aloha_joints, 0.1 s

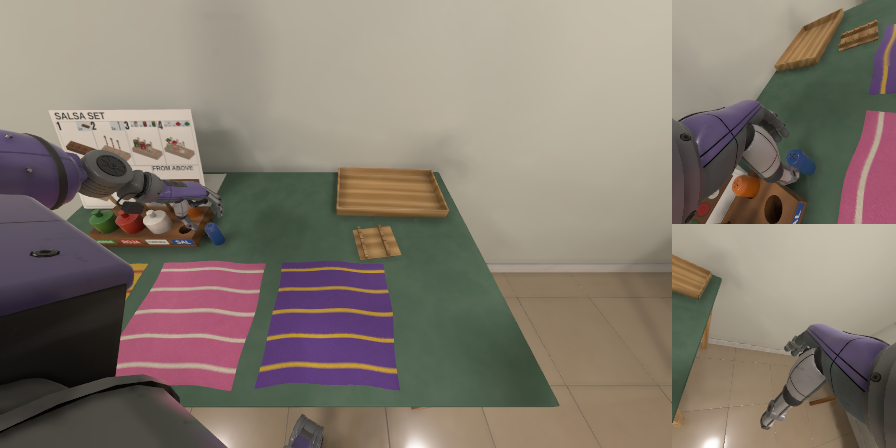R joints 79 90 -41 106 -96 71 -163, 458 -440 313, 0 0 -100, 100 0 0, 96, tips 15 -12 123, 21 106 124, 4 106 125, -13 107 122. L joints 72 106 -86 97 133 -24 -52, 336 537 98, 0 0 -100, -98 21 -1, 50, tips 15 -14 125, 24 -79 125, 6 -80 125, -10 -41 66. Torso joints 469. Base. Head 28 48. Camera 138 37 536, 59 31 -74, 47 -88 0
[1.253, 1.851, -1.504, 1.694, 2.329, -0.418, -0.910, 0.52, 0.015, -0.014, 0.125, 0.024, -0.079, 0.125, 0.006, -0.080, 0.125, -0.010, -0.041, 0.066, 1.381, 1.568, -0.715, 1.842, -1.672, 1.232, -2.850, 1.00, 0.015, -0.012, 0.123, 0.021, 0.106, 0.124, 0.004, 0.106, 0.125, -0.013, 0.107, 0.122, 0.469, 0.000, 0.000, 0.000, 0.490, 0.839]

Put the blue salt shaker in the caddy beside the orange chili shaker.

[1.274, 1.819, -1.562, 1.669, 2.366, -0.387, -0.962, 0.52, 0.015, -0.014, 0.125, 0.024, -0.079, 0.125, 0.006, -0.080, 0.125, -0.010, -0.041, 0.066, 1.381, 1.568, -0.715, 1.842, -1.672, 1.232, -2.850, 1.00, 0.015, -0.012, 0.123, 0.021, 0.106, 0.124, 0.004, 0.106, 0.125, -0.013, 0.107, 0.122, 0.469, 0.000, 0.000, 0.000, 0.491, 0.838]
